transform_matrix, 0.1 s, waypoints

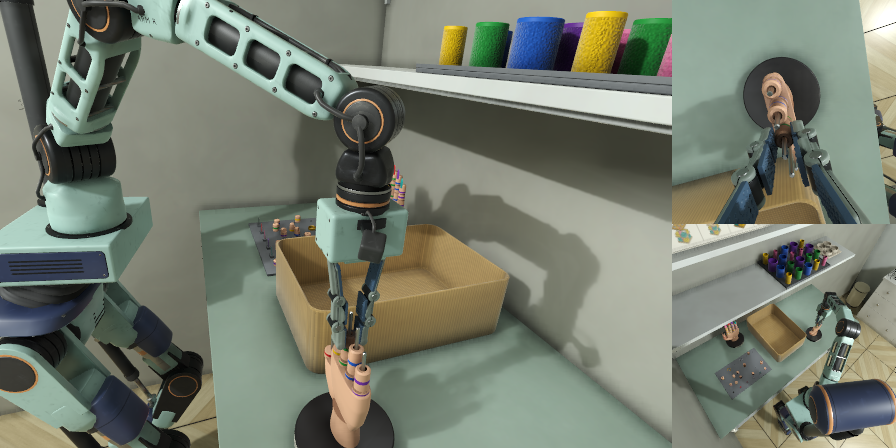R 488 -378 196, -1 0 -100, -99 -17 1, 18. Base. Camera 377 -792 531, 18 90 -39, 98 -17 6
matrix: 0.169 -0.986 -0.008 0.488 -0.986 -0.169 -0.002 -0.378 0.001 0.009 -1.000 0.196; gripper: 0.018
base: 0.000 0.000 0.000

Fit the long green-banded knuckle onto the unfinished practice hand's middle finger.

gripper: 0.032
base: 0.000 0.000 0.001
